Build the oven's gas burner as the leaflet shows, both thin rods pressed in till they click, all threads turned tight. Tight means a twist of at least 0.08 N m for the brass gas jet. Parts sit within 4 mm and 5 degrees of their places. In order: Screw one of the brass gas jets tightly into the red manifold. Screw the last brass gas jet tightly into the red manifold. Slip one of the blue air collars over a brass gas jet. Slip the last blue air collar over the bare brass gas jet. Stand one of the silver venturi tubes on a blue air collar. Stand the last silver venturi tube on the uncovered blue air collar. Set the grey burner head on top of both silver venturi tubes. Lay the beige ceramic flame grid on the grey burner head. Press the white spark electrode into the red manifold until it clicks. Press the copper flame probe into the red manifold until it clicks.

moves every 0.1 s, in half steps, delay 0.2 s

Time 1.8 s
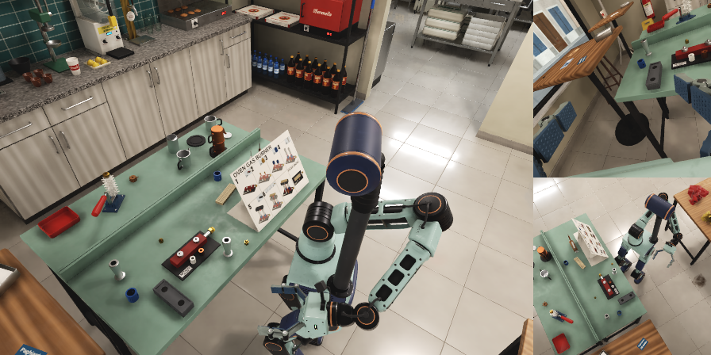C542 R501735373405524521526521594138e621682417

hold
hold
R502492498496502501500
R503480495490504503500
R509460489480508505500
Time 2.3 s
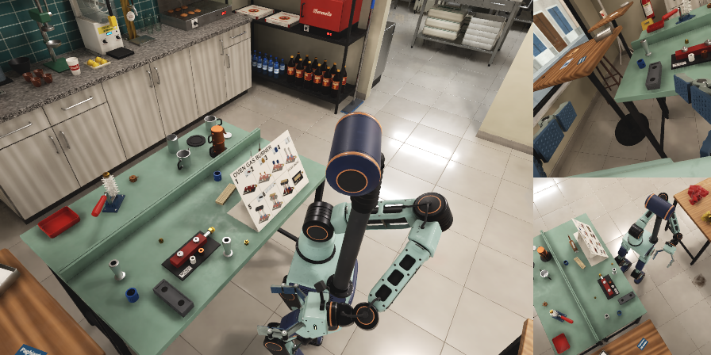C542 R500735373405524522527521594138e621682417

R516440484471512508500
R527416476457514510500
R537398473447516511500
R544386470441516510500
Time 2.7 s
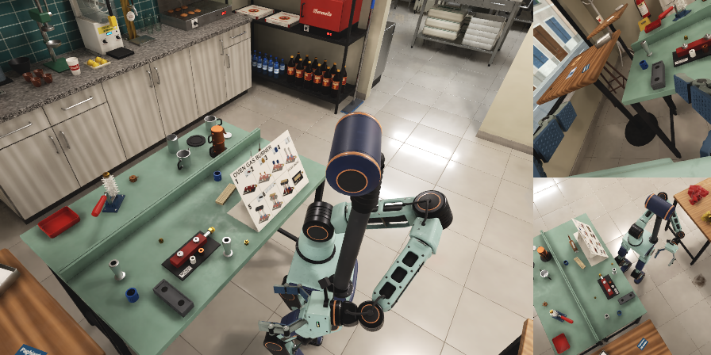C542 R502727370406524524531535588138e621681418

R550382467441514510500
R556382468441510510500e508506517
R560380470443506512500e510508517
R561380472447502511500e508506515
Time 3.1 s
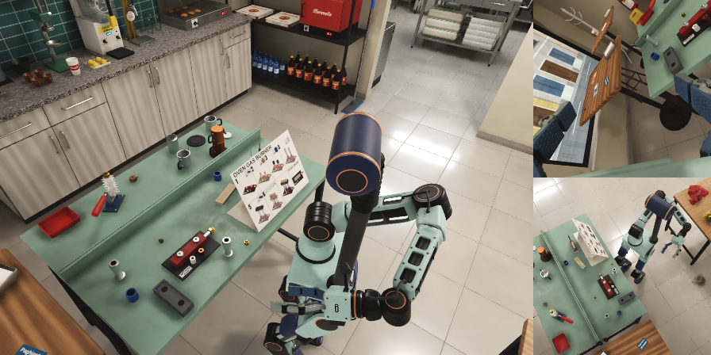C542 R510706365407527524536566566138e621679423

R563380471447500511500
R561380476449498511500
R562380477451496513500
R562378481454494514500
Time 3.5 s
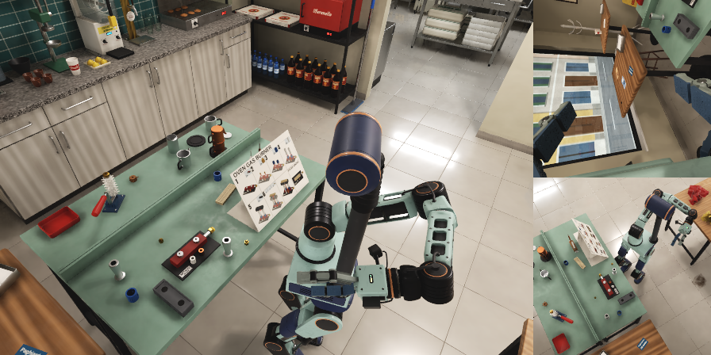C542 R523680358406529515533590530138e623679427

R561378486456492514500
R557378488457492514500
R556374494460490516500
R552372499462488517500
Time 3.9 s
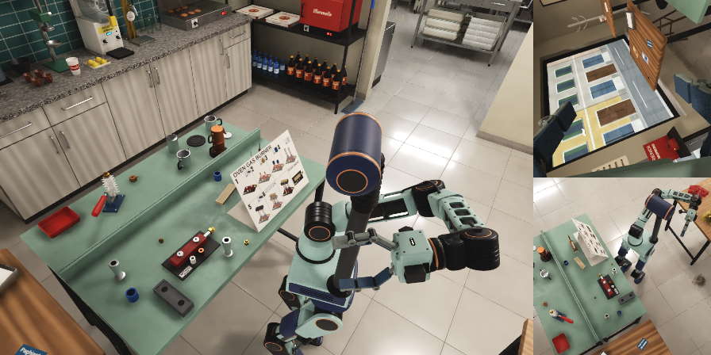C542 R539651353403523500523597493138e622678428

R549372507464488519500
R543370516468490518500
R536370525472490520500
R527372539476490519500
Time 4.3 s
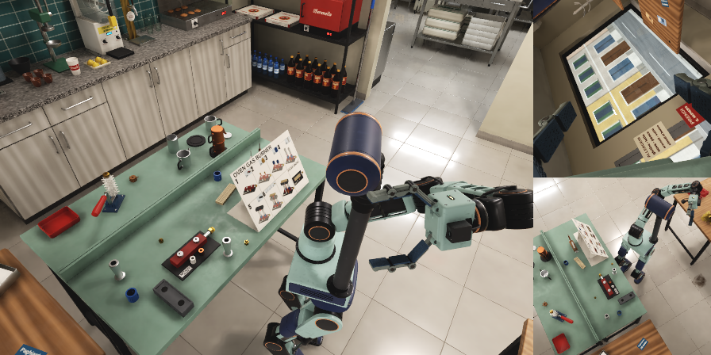C542 R550623353401510487514593466138e620675428

R519376554480492519500
R509380567486496518500
R500386577490498517500
R488398586494502517500
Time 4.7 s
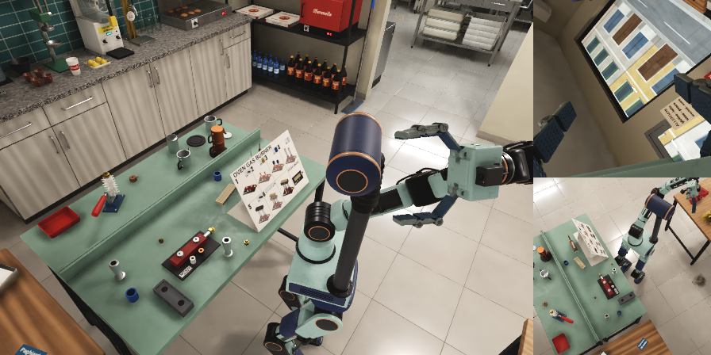C542 R557596362402495480506586450138e615668429

R479406598496506515500
R466420604499510510500
R456434609501512506500
R447450614502516502500
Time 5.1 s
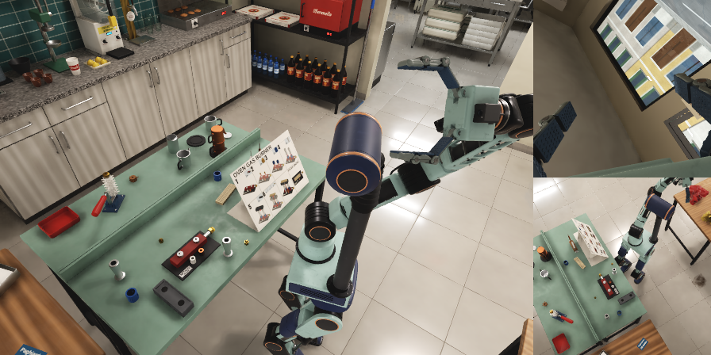C542 R555573380403484481496584446138e610661435

R439466617504518497493
R433486616505520491500
R431504616504520487484
R429520613504520481500
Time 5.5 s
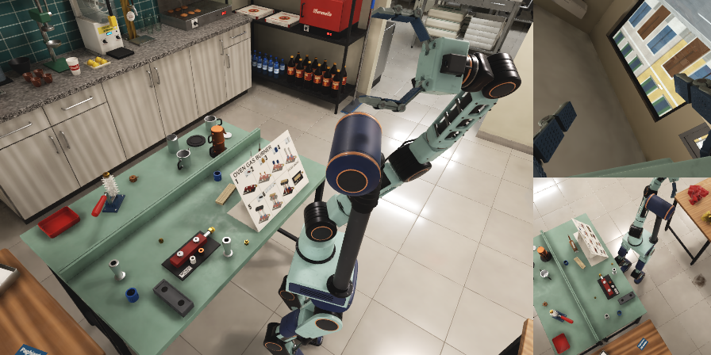C542 R544562405402483491490585448138e604655443

R430536610503522477490
R432554606500522474500
R435566604500520470486
R441578599499520466500
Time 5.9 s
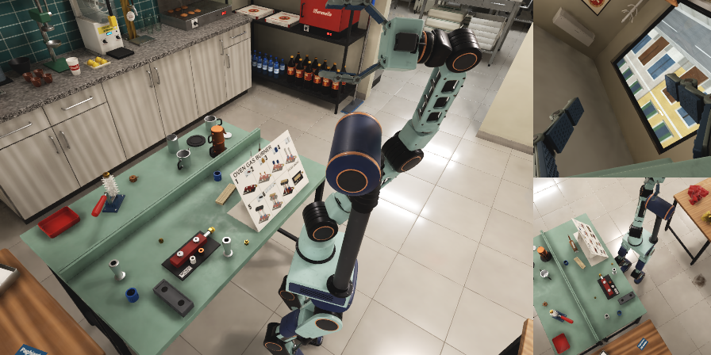C542 R529565430400496504495588452117e600653450

R444588590497520462486
R451598581497520460500
R454606577496518458487
R459612572496518458500
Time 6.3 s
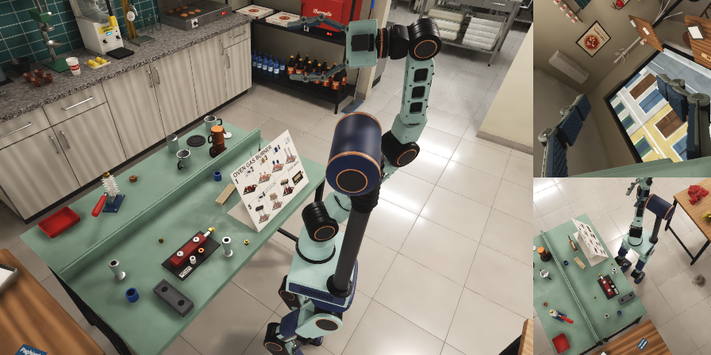C542 R515582452404520518509587451097e599652455

R465616567496518456487
R470620559496518454500
R473624552496516454486e487492506
R476628544496514454500e487492506
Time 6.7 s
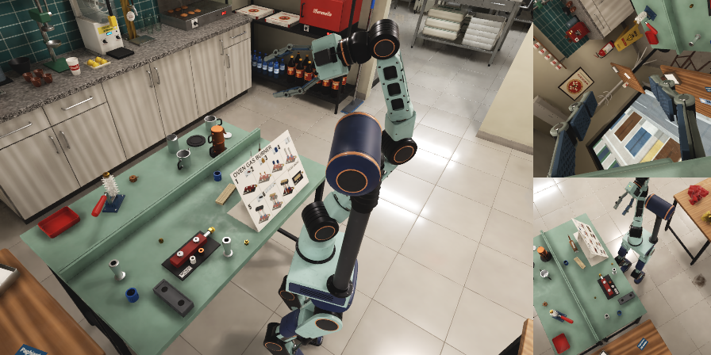C542 R507606468418549528529579446079e598652457

R479630539496514452486e484488500
R480630531496512452500e479486497
R479634525494510454487e476486499
R479634521490508457500
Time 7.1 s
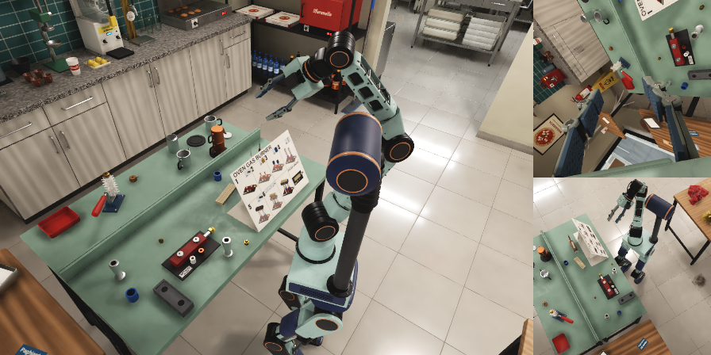C542 R501633478443575534548564440059e596650458

R478634517488506459491
R476632513485504466500
R476632513482502470500
R478634513481502476500
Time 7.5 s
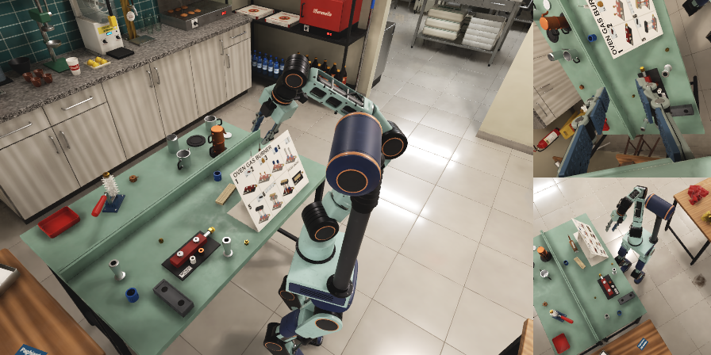C542 R497663483473591531561542433041e590647458

R477632511479504481500
R479630511478506485500
R477630511478506489500e458484506
R479632511479506495500
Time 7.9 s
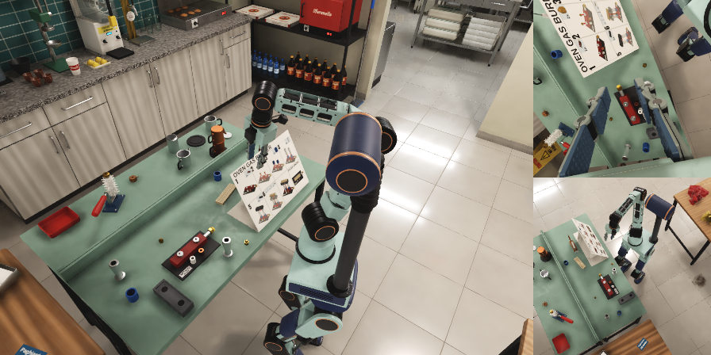C542 R492692486492598518565519427040e582643458

R481632511481506496500
R485632506484508498500
R484634504486508500500
R486636502490506501500
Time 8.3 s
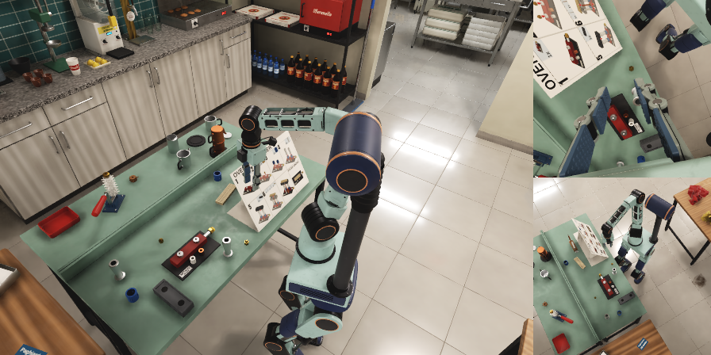C542 R488721488500600501563501422040e570639458

R488634498
R488630489500498502500
R488628484502496502500
R487614482506490501500
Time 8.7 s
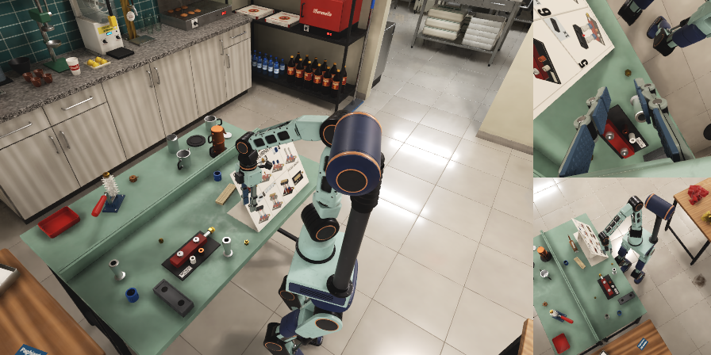C542 R485751488501600493559494419040e550636454

R489598479508486501500
R491578477508486503500
R491558477508486503500
R494536483506488503500
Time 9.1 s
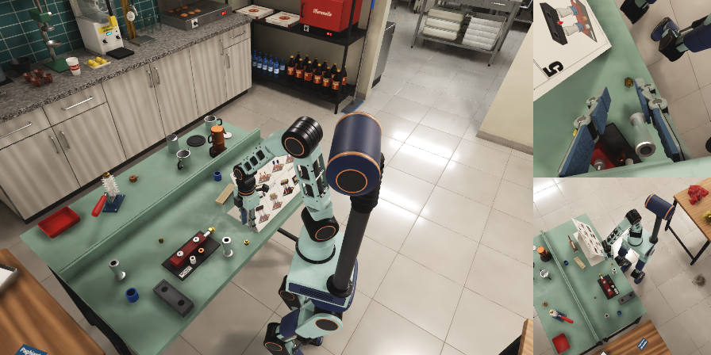C542 R484774484502600495563495422040e524639447

R495518491
R497508494500498502500
R498502498
hold
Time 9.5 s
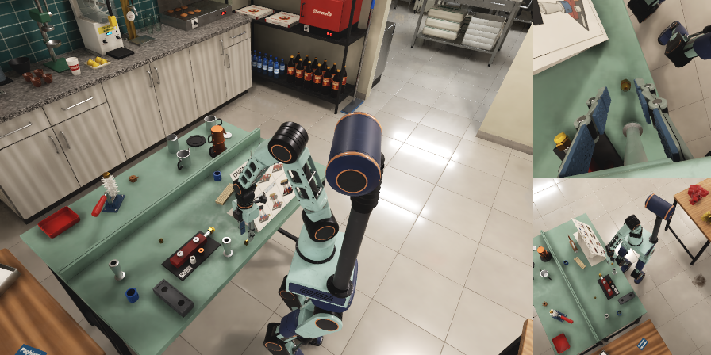C542 R482785480500600500569500428040e516642445

hold
R500502498500508500500
R500506498500518500500e488504489
R500510498500526500500
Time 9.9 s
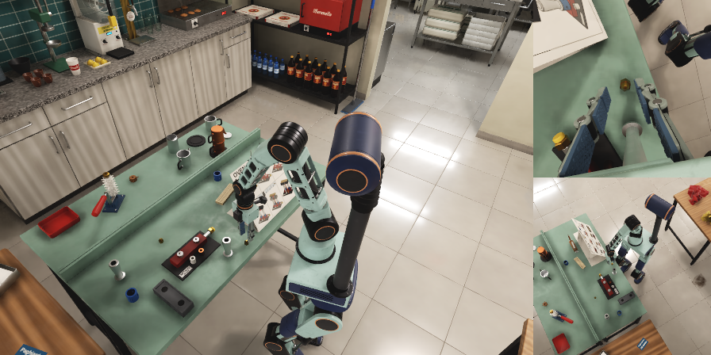C542 R482785480500600500569500428040e516642445

R499512496500532500500
R499512496500536500500
R501514496500534500500
R501520496500526500500
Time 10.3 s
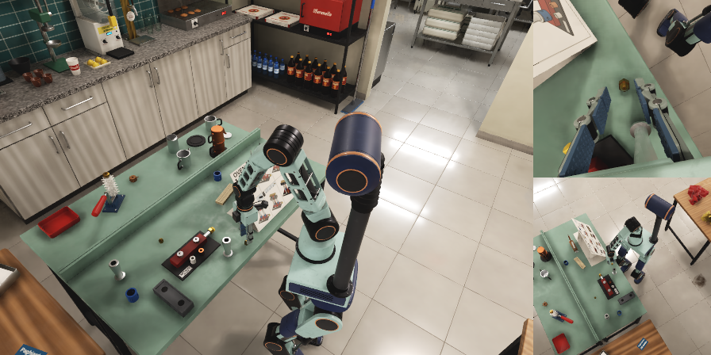C542 R482787479500600500556500417040e513643444

R500526498498516500500
R500528500
R500522500
R500512500
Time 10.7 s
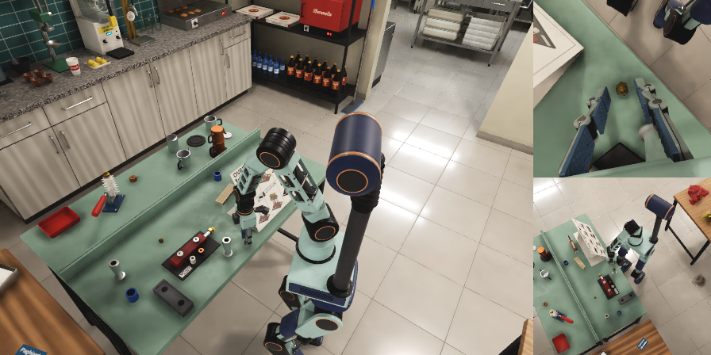C542 R482792478500600500537500407040e508645443

hold
hold
R500500498500500502460
hold
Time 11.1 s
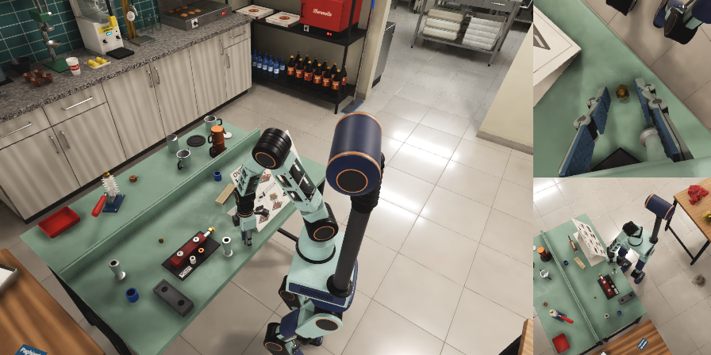C542 R482795478500600500538499407040e505647445

hold
hold
hold
hold
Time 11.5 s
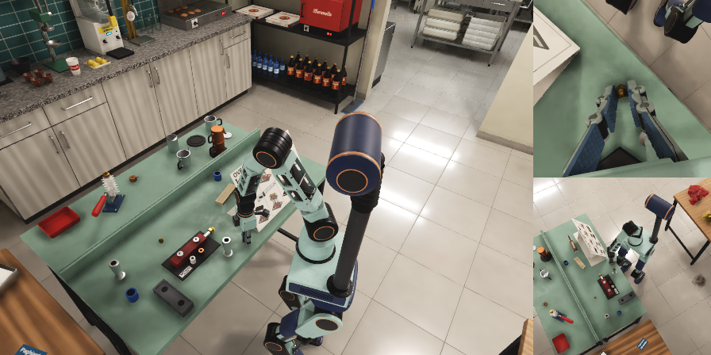C542 R482795478499600500538500407017e505647445

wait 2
R500494500
R500488500
R494480503500496500500
R484474504500486498500
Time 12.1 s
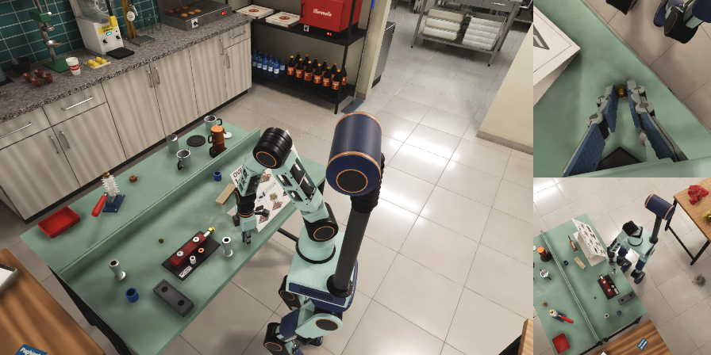C542 R482794478499600500538500407016e506646445

R456466506500460498500e508498485
R428460506502434500500e503500490
R418460505502416500500e496502501
R418464503500408500500e491504511
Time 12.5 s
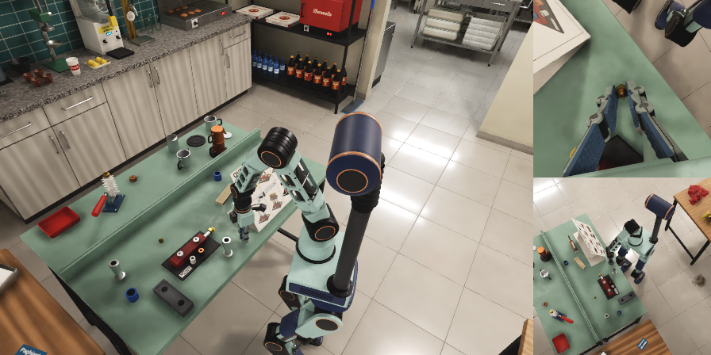C542 R477789479500600499551499414016e509645443

R419468501498404502500e488506514
R421470499500404502500
R423472496500404502500
R421474497500404500500
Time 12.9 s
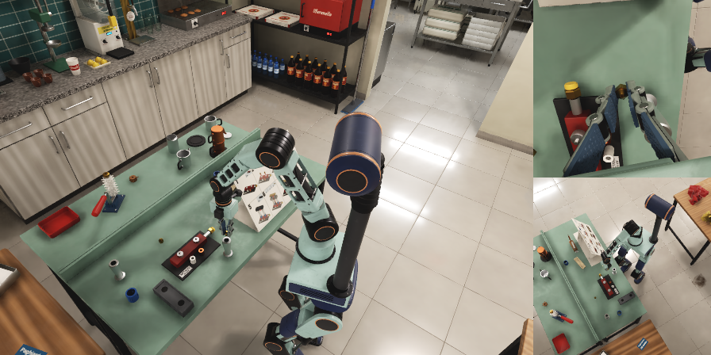C542 R462781480501600500590499456016e507646444

R415474495500404500500
R414478492500408500500
R424484488500422502500e465522509
R438494486500438502500
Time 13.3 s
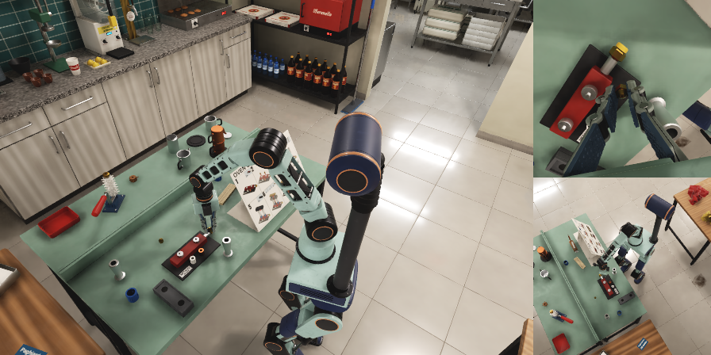C542 R442775479501600499593499536016e501649448

R468508486500458502500
R496518488500476502500
R507516495498490502500e504498514
R504510497e502500518
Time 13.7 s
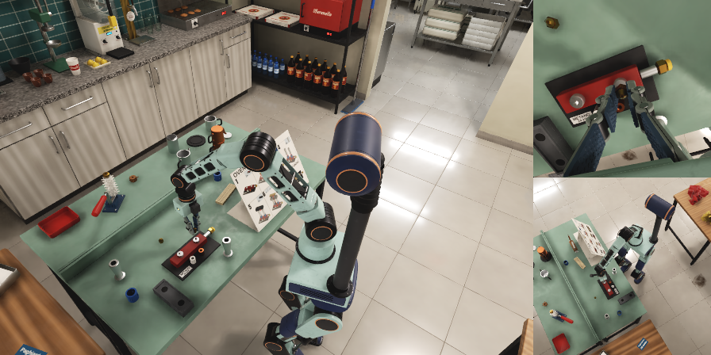C542 R429773477502600500566499575016e495653450

R500506500
R500502500
hold
hold
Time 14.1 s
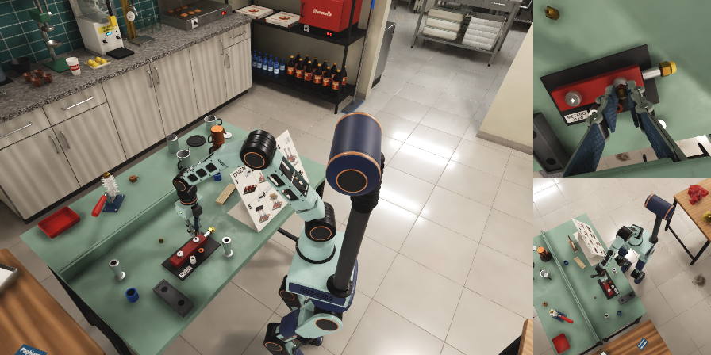C542 R430776476501600499562500578016e495653452

R502506498
R501512496502500500500
R501516494
R501518494
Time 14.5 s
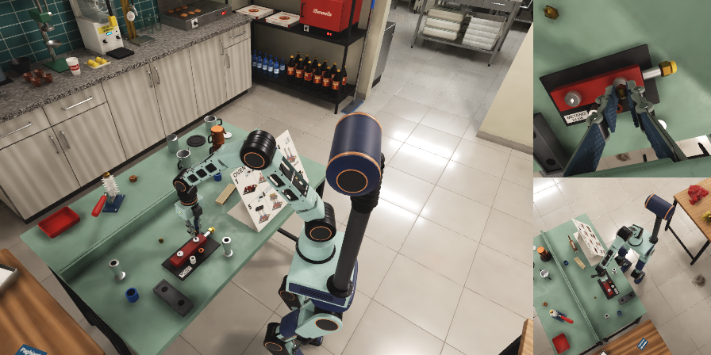C542 R430777476501600499563500578016e495653452

R501516496
R500514498
R500510500500500502500
R500512500
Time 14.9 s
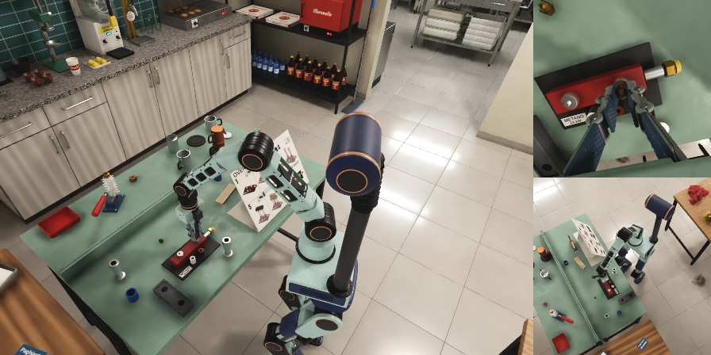C542 R430780475501600500563499578016e494654451

hold
hold
R500506500
R500498500
R500486500
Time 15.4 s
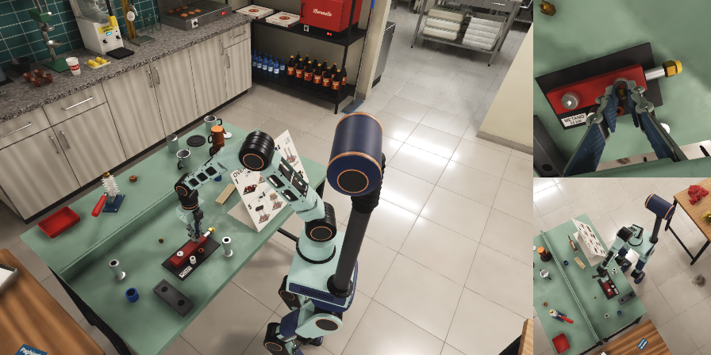C542 R430780475500600500562500578016e494654452

R498476502
R499478506
R497488508
hold
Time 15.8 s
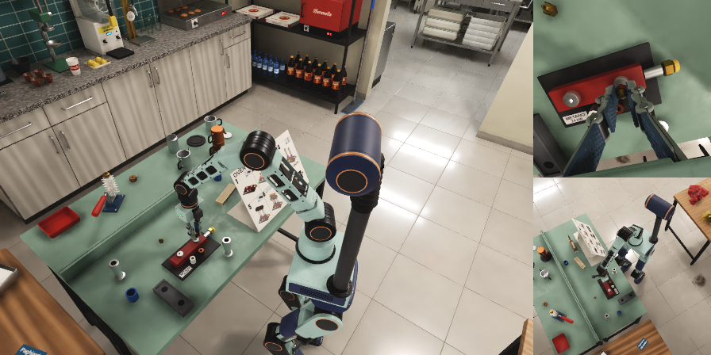C542 R430778475500600500562500578016e495653451

hold
R500500500
hold
hold
R502504498
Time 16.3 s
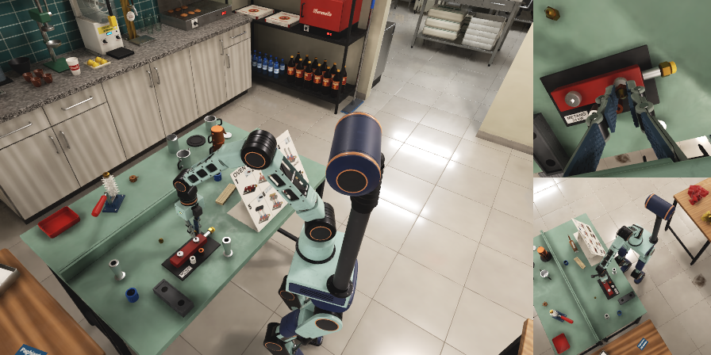C542 R430776476500600500563500578016e496653452

R501510496
R501518494
R501520494
R501518496
R500514498
